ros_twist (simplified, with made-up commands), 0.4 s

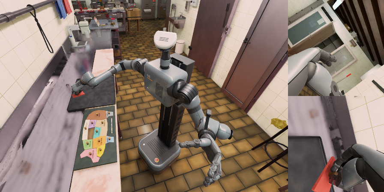R 561 -549 102, 6 -51 -86, 100 1 6, 7, tips 17 35 124, 25 59 125, 6 58 125, -14 42 56. L 396 504 436, 97 -18 17, -16 -98 -12, 96, tips 17 13 122, 29 -106 123, 6 -107 125, -18 -107 121. Base. Camera 638 558 874, -45 -60 -66, -80 60 -1

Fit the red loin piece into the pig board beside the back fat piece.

right_twist: {linear: {x: 0.052, y: 0.222, z: 0.001}, angular: {x: -0.01, y: 0.01, z: 0.60}}
right_gripper: {position: 0.000}
right_thumb: {thumb_x: 0.000, thumb_y: 0.004, thumb_z: -0.002}
right_index: {index_x: 0.000, index_y: -0.003, index_z: -0.001}
right_middle: {middle_x: 0.000, middle_y: 0.000, middle_z: 0.000}
right_ring: {ring_x: 0.000, ring_y: 0.002, ring_z: 0.000}
left_twist: {linear: {x: 0.000, y: 0.000, z: 0.000}, angular: {x: 0.00, y: 0.00, z: 0.00}}
left_gripper: {position: 0.096}
left_thumb: {thumb_x: 0.000, thumb_y: 0.000, thumb_z: 0.000}
left_index: {index_x: 0.000, index_y: 0.000, index_z: 0.000}
left_middle: {middle_x: 0.000, middle_y: 0.000, middle_z: 0.000}
left_ring: {ring_x: 0.000, ring_y: 0.000, ring_z: 0.000}
cmd_vel: {linear: {x: 0.000, y: 0.000}, angular: {z: 0.000}}
